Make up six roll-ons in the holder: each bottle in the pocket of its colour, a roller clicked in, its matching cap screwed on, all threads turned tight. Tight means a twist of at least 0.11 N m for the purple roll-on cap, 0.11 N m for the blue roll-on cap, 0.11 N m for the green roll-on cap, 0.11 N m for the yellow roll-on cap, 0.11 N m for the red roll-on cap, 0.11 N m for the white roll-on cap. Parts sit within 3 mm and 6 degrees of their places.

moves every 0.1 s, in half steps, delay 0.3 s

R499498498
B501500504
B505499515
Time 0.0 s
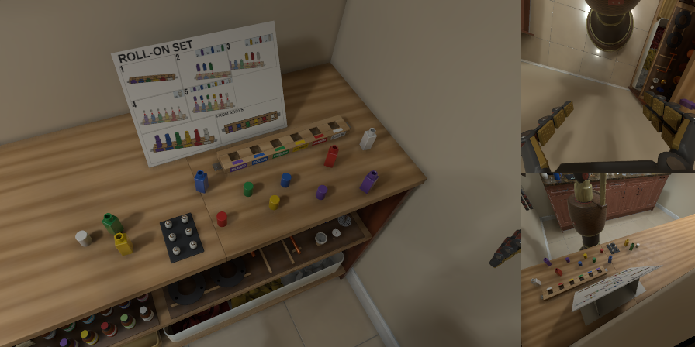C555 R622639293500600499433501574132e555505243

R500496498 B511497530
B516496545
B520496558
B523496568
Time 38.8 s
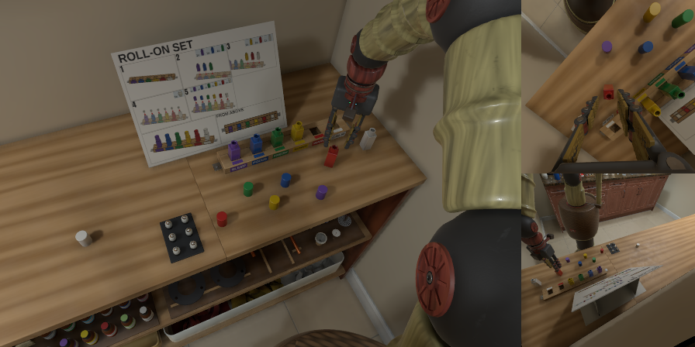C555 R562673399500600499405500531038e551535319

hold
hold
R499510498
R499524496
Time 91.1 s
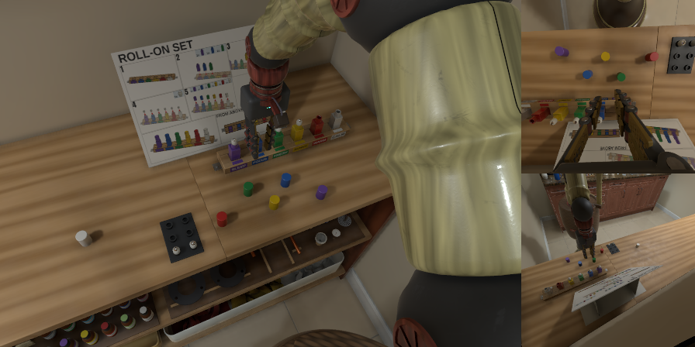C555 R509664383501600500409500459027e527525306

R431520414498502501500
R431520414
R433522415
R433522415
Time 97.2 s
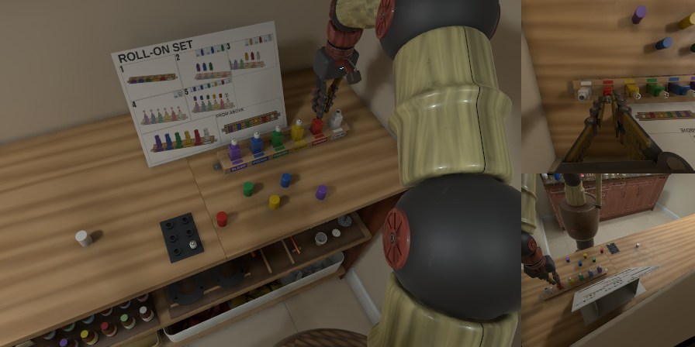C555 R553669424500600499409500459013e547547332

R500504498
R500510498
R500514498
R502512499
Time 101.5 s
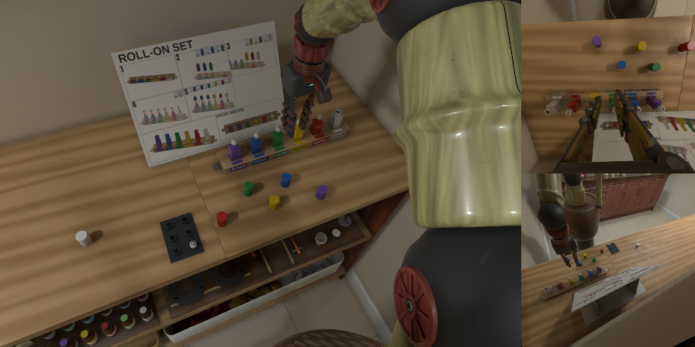C555 R531662399500600500409501459027e536529314

R427518413
R428518411
R428520411
R427518413
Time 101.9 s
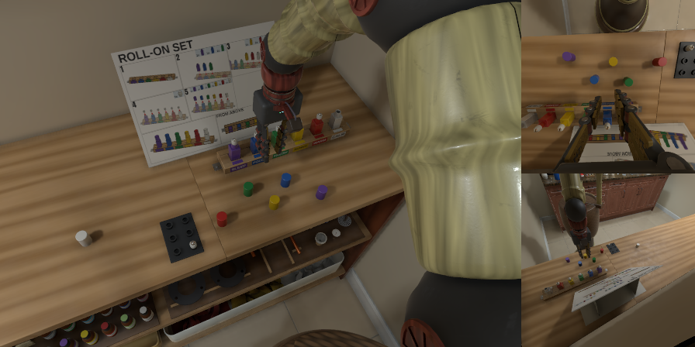C555 R515665381500600500409500458027e529524305

R427520413
R427522415
R429524416
R429526414
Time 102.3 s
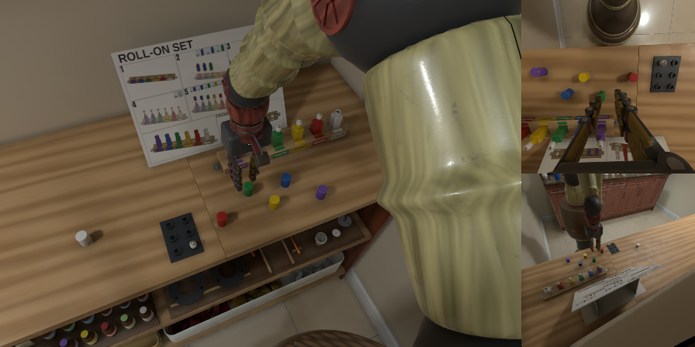C555 R500670363501600500409500459027e522521297

R431528416
R438530426
R449530440500498502500
R468528463
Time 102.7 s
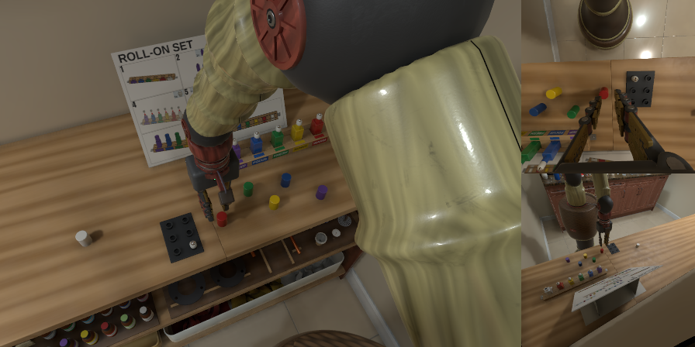C555 R484675346501600500409501458027e514521291

R488522482
R497512495
hold
hold
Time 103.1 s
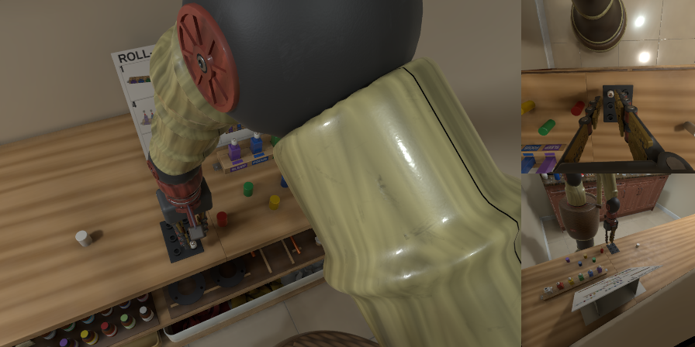C555 R474682334501600500409501458027e507524288

hold
R500508498
R500522500
R500528500
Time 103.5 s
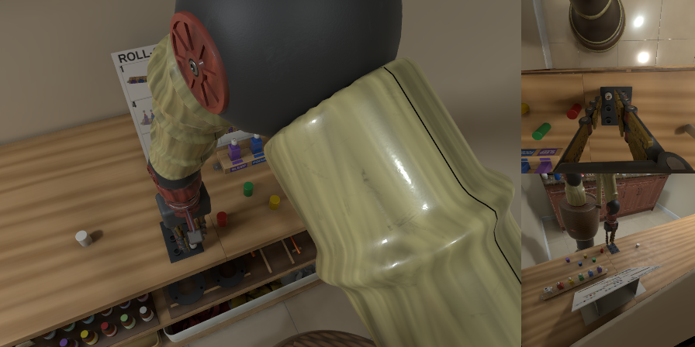C555 R473684334500600500409500458027e506525289

R500522500500500500480
R502512499
R503504497
hold
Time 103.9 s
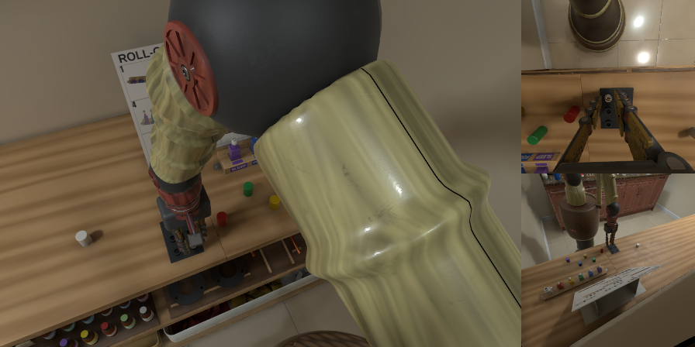C555 R473688334500600499409500458027e504528292

R501498496
hold
hold
hold
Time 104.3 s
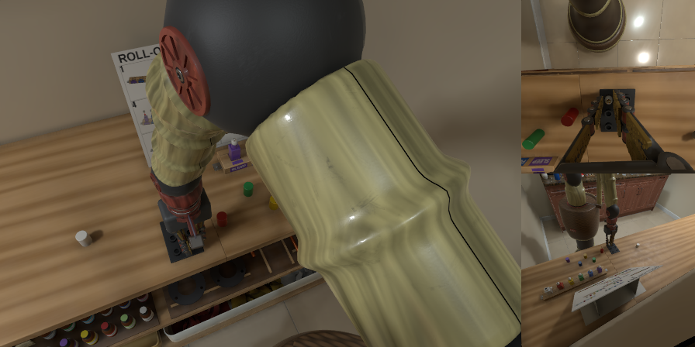C555 R473690334500600499409500458017e503529293

hold
R500484498
R506468501
R522452518
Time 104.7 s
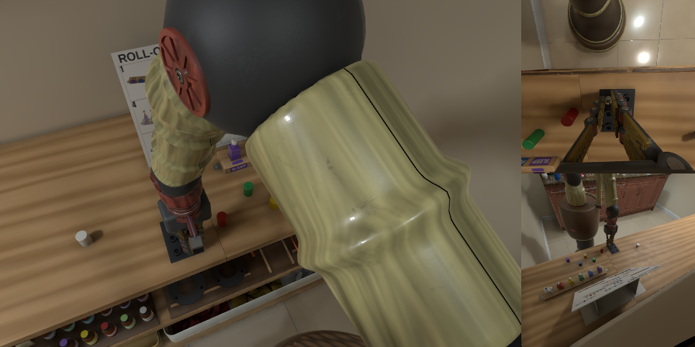C555 R473690334500600499409500458013e503529293

R544448538
R563452562
R574462575
R579470578
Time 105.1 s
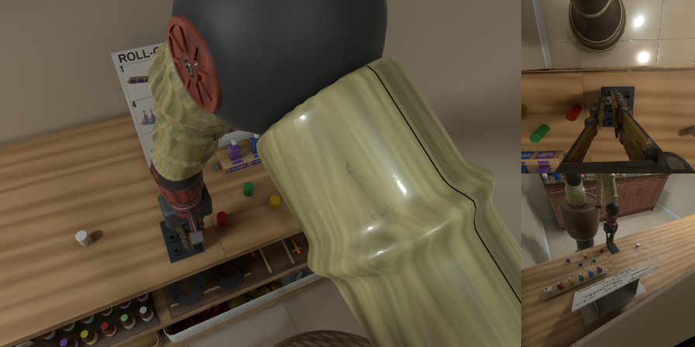C555 R474685335500600500409500458013e506526291

R579474578
R579478578
R580480581
R582482581
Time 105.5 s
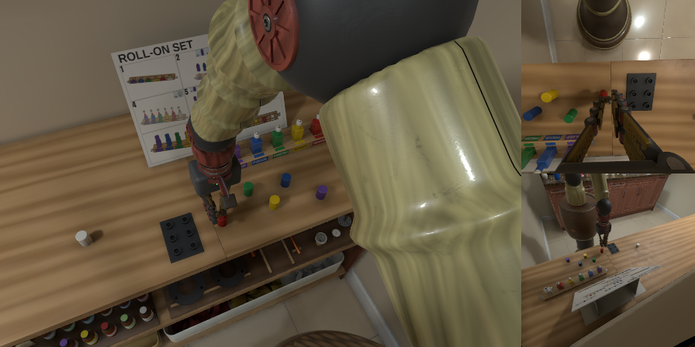C555 R489677350499600499409499458013e516523294

R582482581
R580482581
R580482581
R581484579
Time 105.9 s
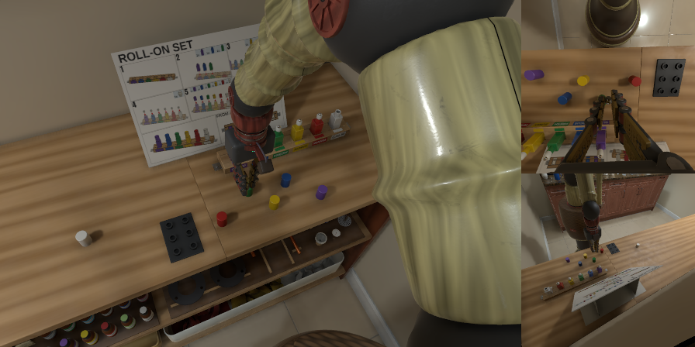C555 R505674367499600499409499458013e524524301

R582482581
R582482581
R580480581
R581482579
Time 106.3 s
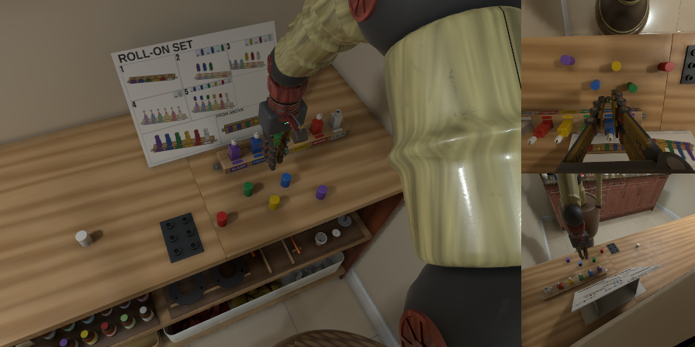C555 R522671383499600498409499458013e532527309

R580482581
R581484579
R580484581
R581488579
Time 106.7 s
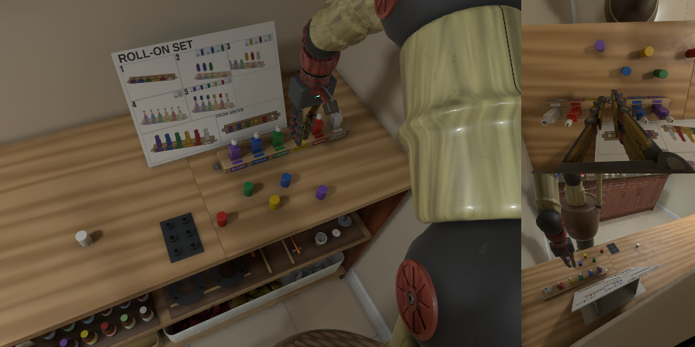C555 R538668401500600498409499458013e540533318

R579492578
R571500568
R558506556
R537514532
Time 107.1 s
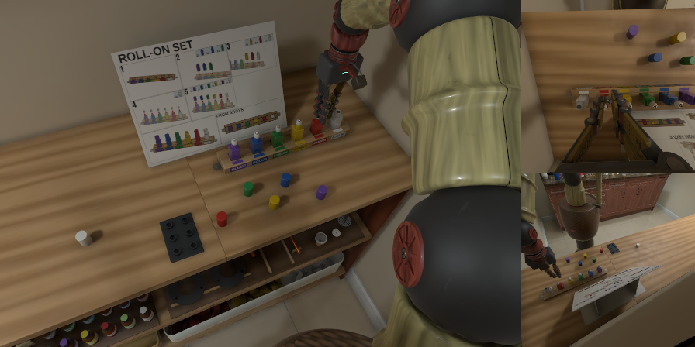C555 R555665418500600498409499458013e548542327

R515516512
R504510501
hold
R501498496
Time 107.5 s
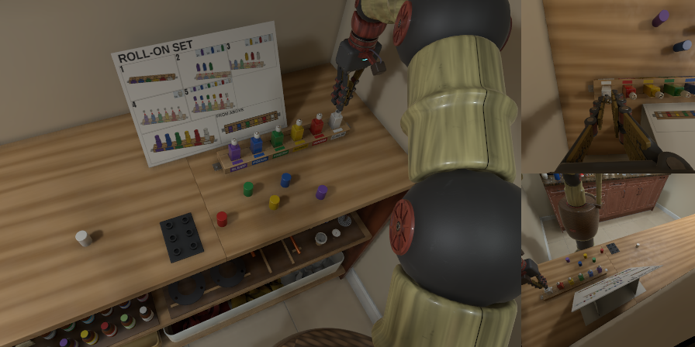C555 R567667430500600498409499458013e554552335

R501498496
hold
hold
R501504496
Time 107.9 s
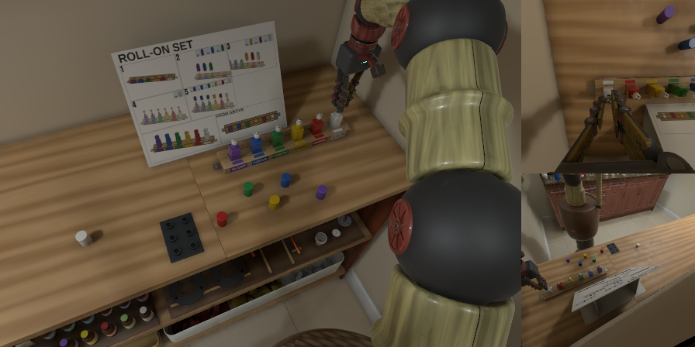C555 R568669430500600499409500458013e555553336

R501510496
R501514496
R500510498
R500512498
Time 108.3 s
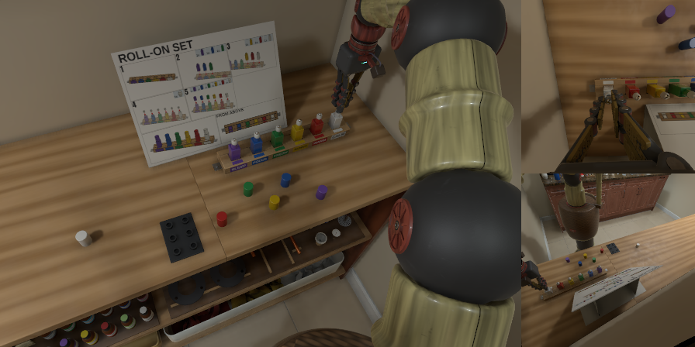C555 R568669430500600499409500458013e555554336

R501514496
R501514496
R501516494
hold
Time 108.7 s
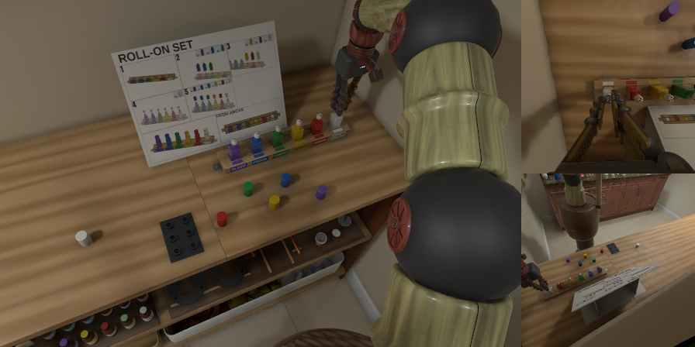C555 R568673430500600499409500458013e555556337

hold
R501506496
R501500494
R501494494
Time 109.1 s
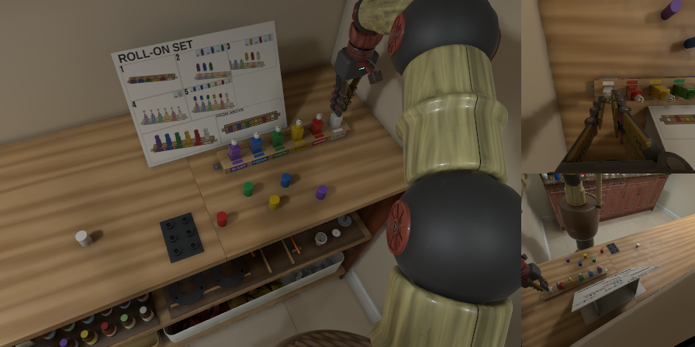C555 R568673431500600500409500458013e555556337

R501490494
R501488494
hold
hold
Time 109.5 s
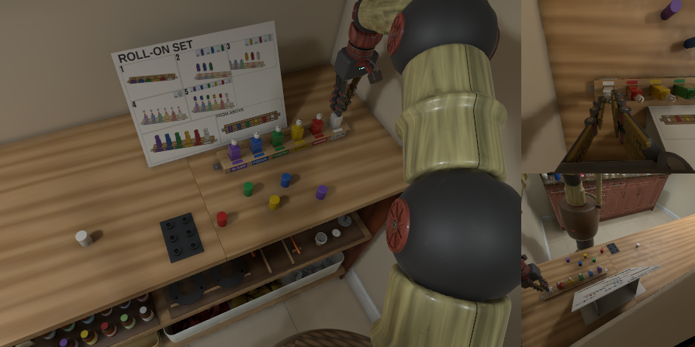C555 R568673431500600499409500458013e555556337

hold
R501500496
R501504496500500500514
R501504496
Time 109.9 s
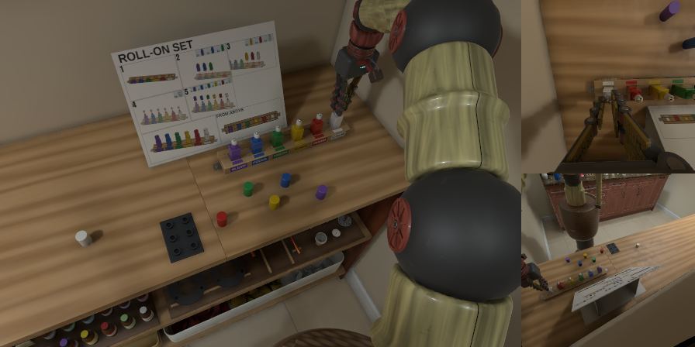C555 R568672430500600499409500458013e555555336

hold
hold
hold
hold
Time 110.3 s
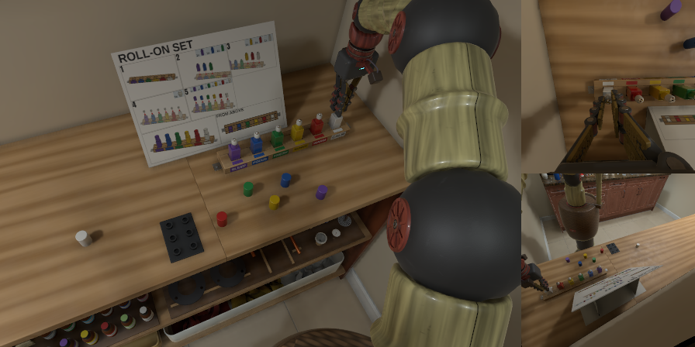C555 R568673430500600499409500458013e555556337

hold
hold
hold
hold
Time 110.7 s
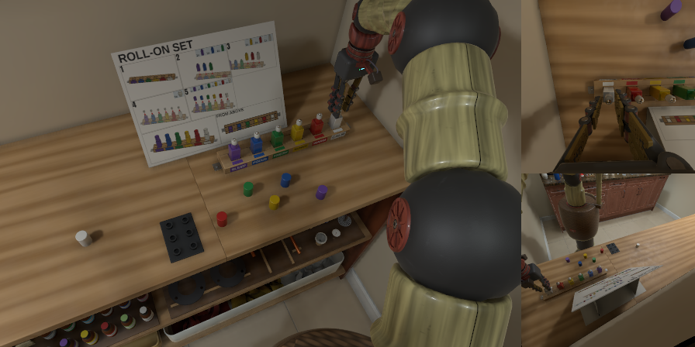C555 R568674430500600499409500458027e555556337

R501482496500496500511
R499468489500490500500
R493458469502478500500
R489460446502468500500
R485470428500462500500
R483484423500460500500
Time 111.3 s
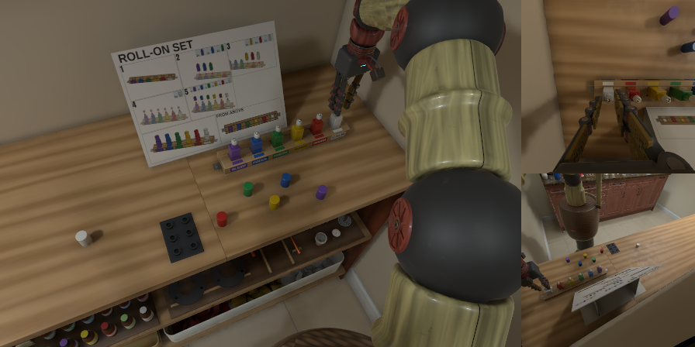C555 R567670429500600499411500454027e554554336

R483498423498460500500
R482504425498460500500
R483508423498460500500
R483510421500460502500
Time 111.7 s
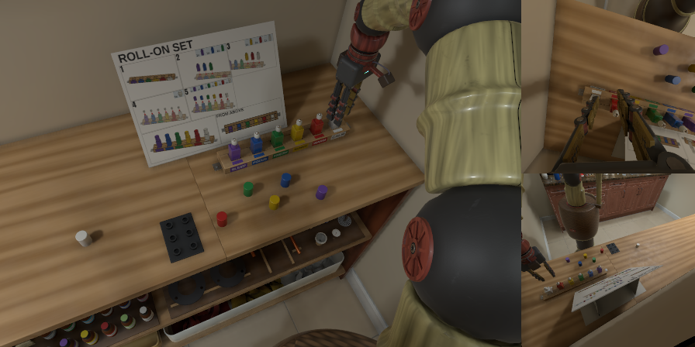C555 R564666415500600500427500431038e553541326

R483510421500460502500
R483512423498460500500
R482514425498460500500
R484518426498460500500
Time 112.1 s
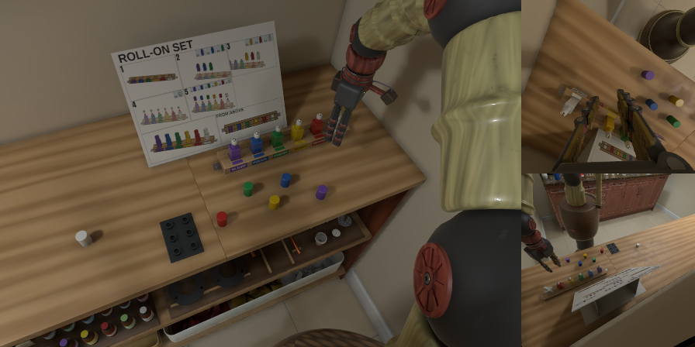C555 R560668400500600500450500413038e551533318

R484522426500460500500
R483526428500460500500
R486534434500460502500
R487538445498464501500
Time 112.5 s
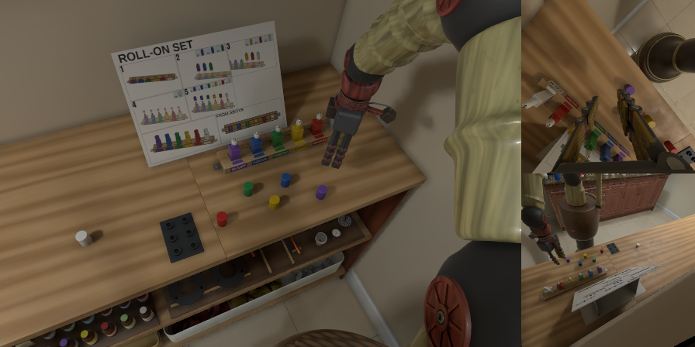C555 R557671387500600499474500404038e549528311

R494536466498472500500
R498528483500482500500
R500514494
hold
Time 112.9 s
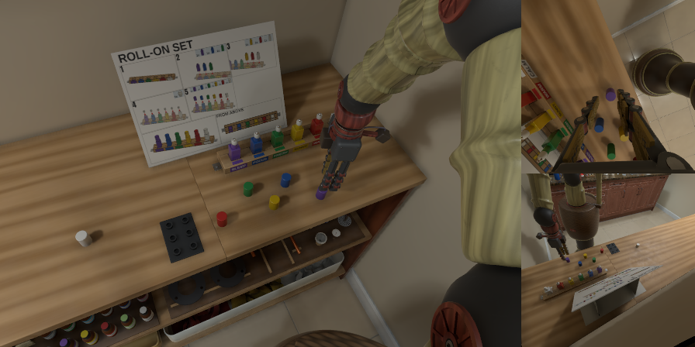C555 R553679373500600499504499400038e548527307

hold
hold
R500512498
R498528500
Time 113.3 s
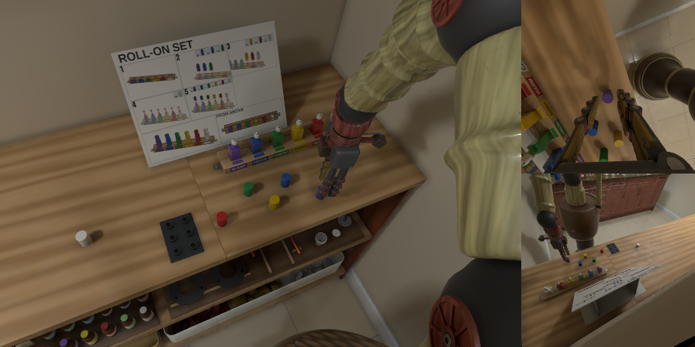C555 R553683372500600499509499400038e547529308

R498534500
R500528498500500500476
R500516498
R501508496
